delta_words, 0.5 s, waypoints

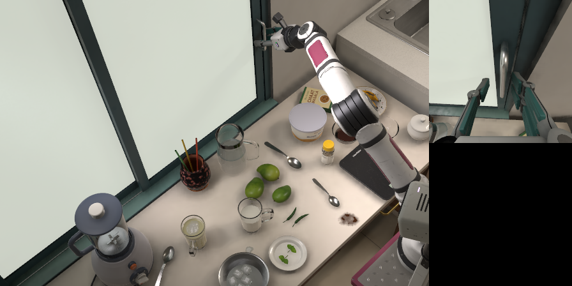R 32 1306 1401, -57 55 61, 73 -1 69, 44. Camera 2485, -8 80 60, 99 10 0

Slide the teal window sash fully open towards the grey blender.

R up 1 away 1 tipaway 0 close 44
